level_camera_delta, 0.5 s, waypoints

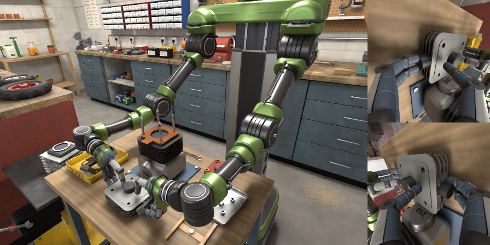R -235 507 566, 52 74 -43, -57 67 47, 47, tips 0 -22 143, 12 43 146, -12 43 146. L -139 506 486, -51 75 42, -58 -66 47, 48, tips 0 38 145, 12 -27 145, -12 -27 145. Base. Camera 549, -2 44 90, 100 4 0

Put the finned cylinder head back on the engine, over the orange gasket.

R500506500500500501484t500511497i500484498m500484498 L502507498501500501505t500500500i500493502m500494502 B500500500
